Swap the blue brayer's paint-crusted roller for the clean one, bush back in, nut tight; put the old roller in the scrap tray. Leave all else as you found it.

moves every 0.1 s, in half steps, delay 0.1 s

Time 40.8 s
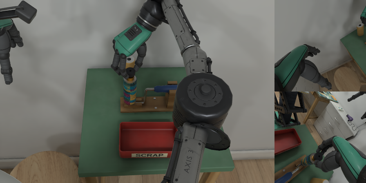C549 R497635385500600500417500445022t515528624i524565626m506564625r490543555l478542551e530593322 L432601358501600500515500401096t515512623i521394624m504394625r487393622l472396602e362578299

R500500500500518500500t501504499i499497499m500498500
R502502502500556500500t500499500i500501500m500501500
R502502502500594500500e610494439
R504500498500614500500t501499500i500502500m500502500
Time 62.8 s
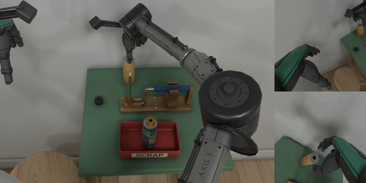C549 R496644414500600500500500600052t515513624i524580626m506580625r490540566l479539560e540586316 L433601358500600500515500401096t515512623i521394624m504394625r487393622l472396602e362579299

R498540500
R500524500
R500508500
hold
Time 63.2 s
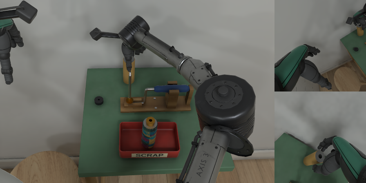C549 R496652414500600500500500600052t515513624i524580626m506580625r490540566l479539560e539589317 L433601359500600500515500401096t515512623i521394624m504394625r487393622l472396602e362579300

hold
Rt500506500i500494500m500495500
Rt500511500i500489500m500489500
Rt500512500i500488500m500488500
Rt500511500i500487500m500488500
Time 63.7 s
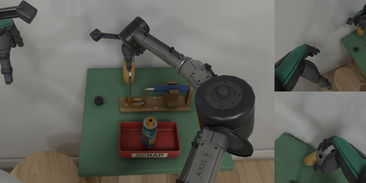C549 R496652414500600500500500600041t515518624i524574626m506575625r490540566l479539560e539589317 L433601359500600500515500401096t515512623i521394624m504394625r487393622l472396602e362579299

Rt500499500i499498500m500491500
Rt501506498i499497499m500500499r500500499l500500499
Rt502514497i499496498m500499498r500500497l500500497
Rt502519496i499494498m500498498l501500497
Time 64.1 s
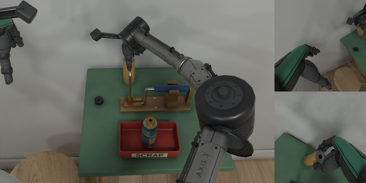C549 R496652414500600500500500600034t515519625i524569626m506567626r490540566l479539560e539589317 L433601359500600500515500401096t515512623i521394624m504394625r487393622l472396602e362579299

R500494498t501516497i499493498m500495498r500500497
R500486496i499490498m500493498r500500497l501501497e502488496
R500466490e506480494
R501442478r500500497l500500498e519472481
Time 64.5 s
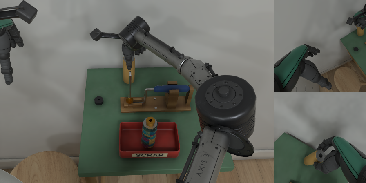C549 R496652414500600500500500600032t515522624i524570626m507569625r490540562l479539556e539588317 L433601359500600500515500401096t515512623i521394624m504394625r487393622l472396602e362579299

R503422464r500500497l500500498e527468477
R505410454e531464469
R505406448e535468465
R504402444r500501498l500501498e531466465
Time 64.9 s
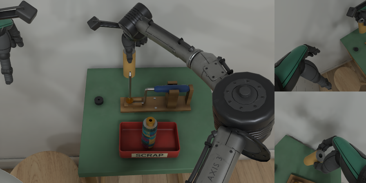C549 R496637407500600500500500600032t515522624i524570626m507569625r490540559l479540553e545582312 L433601359501600500515500401096t515512623i521394624m504394625r487393622l472396602e362579300

R502406444e527468465
R503410448e521472469
R503424458r499501499l500501499
R503446470
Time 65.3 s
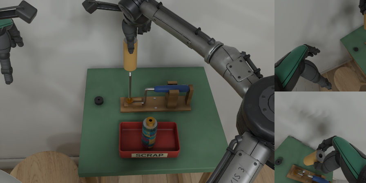C549 R497617396500600501500499600032t515522625i524570626m507569625r490541557l479541551e551575304 L433601359500600500515500401096t515512623i521394624m504394625r487393622l472396602e362579299

R502470482
Rt502515497r500502499
hold
hold
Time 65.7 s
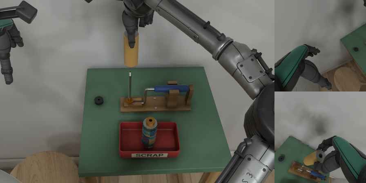C549 R498610391500600500500500600032t515522625i524570626m507569625r490542556l478541551e553574302 L433601359500600500515500401096t515512623i521394624m504394625r487393622l472396602e362579299

R498498488
R497502478
R497506474
R497510476
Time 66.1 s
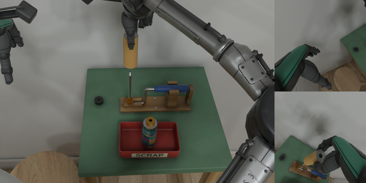C549 R497610389501600500500500600032t515522625i524570626m507569625r490543556l478541551e554574301 L433601359500600500515500401096t515512623i521394624m504394625r487393622l472396602e362579299

R498516484
R500524494
R500534500
R500540500e504510500
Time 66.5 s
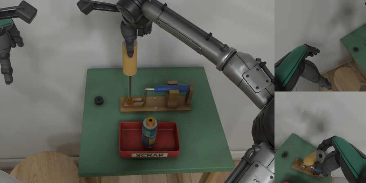C549 R497614386500600500500500600032t515522625i524570626m507569625r490543556l478541551e556576300 L433601359500600500515500401096t515512623i521394624m504394625r487393622l472396602e362579299

R500552500e506510498
R502562498e506514500
R502566498
R500568498
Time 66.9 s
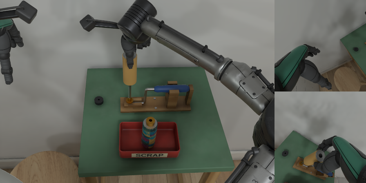C549 R497625386500600500500500600032t515522625i524570626m507569625r490543556l478541551e557578300 L433601359501600500515500401096t515512623i521394624m504394625r487393622l472396602e362579300

R500566500
R500560500
R502548498
R502534498
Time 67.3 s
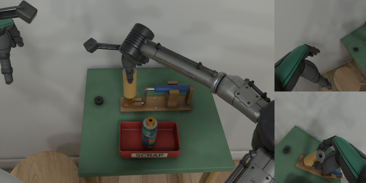C549 R497640386500600500500500600032t515522625i524570626m507569625r490543556l478541551e558583301 L433601359500600500515500401096t515512623i521394624m504394625r487393622l472396602e362579300

R500520498
R500512498
R500504500
hold
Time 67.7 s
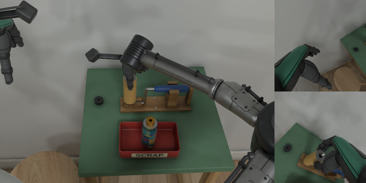C549 R497645385500600500500500600032t515522625i524570626m507569625r490543556l478541551e558585301 L433601359500600500515500401096t515512623i521394624m504394625r487393622l472396602e362579300

hold
Rt502512498i499493499m499495499
Rt501504500i500498500m500498500
Rt500499500i500501500m500501500
Rt500499500i500501500
Rt500499500i500502500m500502500
Rt500498500i500502500m500503500
Rt500495500i500506500m500506500r500499501l500499501
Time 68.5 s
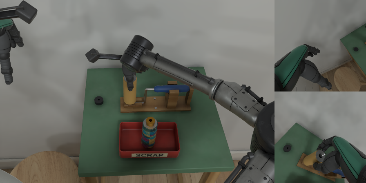C549 R497645386500600500500500600036t515520625i525572626m507570626r490543556l478541551e558585301 L433601359500600500515500401096t515512623i521394624m504394625r487393622l472396602e362579300

Rt500493499i499508499m500508499r500499502l501497503
Rt500496499i499506499r500498506l501498505
Rm500503500r500499504
R500496500
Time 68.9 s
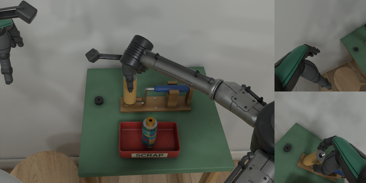C549 R497645385500600500500500600050t515514624i524579625m507578625r490541558l479539554e558585301 L433601359500600500515500401096t515512623i521394624m504394625r487393622l472396602e362579300

R500486500r500498503l500501503e498488498
R500472498i500499500r500498504
R500448496l500500503
R502434492r500500502
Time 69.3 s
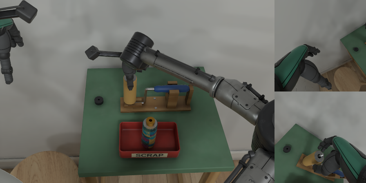C549 R497642386500600500500500600050t515514624i524580625m507579625r490539563l478540557e558583301 L433600359500600500515500401096t515512623i521394624m504394625r487393622l472396602e362579299

R507436480r500501501
R515456460r500501501
R524484437
R532506421
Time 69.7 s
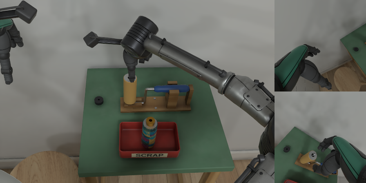C549 R499630381500600500500500600050t515514624i524579625m507579625r490540565l478539559e561582297 L432601359501600500515500401096t515512623i521394624m504394625r487393622l472396602e362579299

R536520411
R536524411
R534524415
R530522423
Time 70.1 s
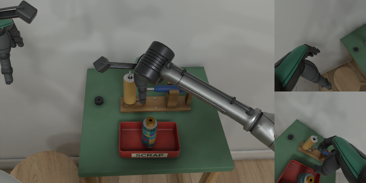C549 R506633363500600501500499600050t515514624i524579625m507579625r490540566l478539559e572590283 L433601359501600500515500401096t515512623i521394624m504394625r487393622l472396602e362579299

R522516441
R515512464
R508506482
hold
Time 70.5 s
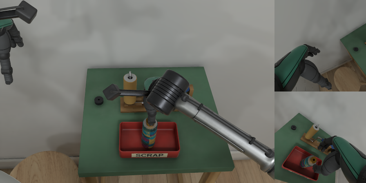C549 R511636350500600501500499600050t515514624i524579625m507579625r490540566l478539559e577599271 L433601358501600500515500401096t515512623i521394624m504394625r487393622l472396602e362579299

hold
hold
R500510500t500505500i500495500m500495500
R500520502
